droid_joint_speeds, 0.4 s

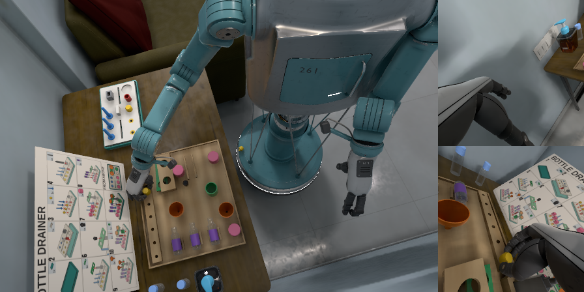R joints -12 25 29 104 17 -63 22, 348 -540 786, 0 0 -100, 77 -64 0, 19, tips 16 30 124, 24 65 125, 6 64 125. L joints 25 -8 -38 126 -20 -115 27, 408 37 975, 0 0 -100, -100 0 0, 96, tips 15 12 123, 21 -106 124, 4 -106 125. Torso joints 330. Base. Camera 593 -231 1717, -39 -6 -92, 1 100 -7

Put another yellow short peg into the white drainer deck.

[0.00, 0.01, 0.01, 0.03, 0.01, -0.03, 0.00, 1.00, 0.008, 0.062, -0.026, -0.003, -0.031, -0.011, -0.002, -0.030, -0.014, 0.00, 0.00, 0.00, 0.00, 0.00, 0.00, 0.00, 0.00, 0.000, 0.000, 0.000, 0.000, 0.000, 0.000, 0.000, 0.000, 0.000, 0.000, 0.000, 0.000, 0.000]
